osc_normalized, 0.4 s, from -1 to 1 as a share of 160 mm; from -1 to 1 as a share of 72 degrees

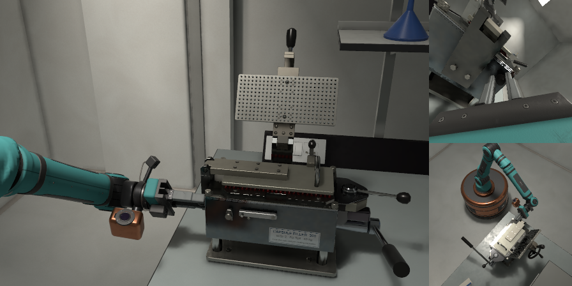R 752 286 906, 71 -71 1, -41 -41 81, 22. Camera 337 -454 1435, 48 78 -41, 85 -53 -2

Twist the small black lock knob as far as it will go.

[0.003, 0.003, 0.004, -0.003, 0.000, 0.003, 0.19]
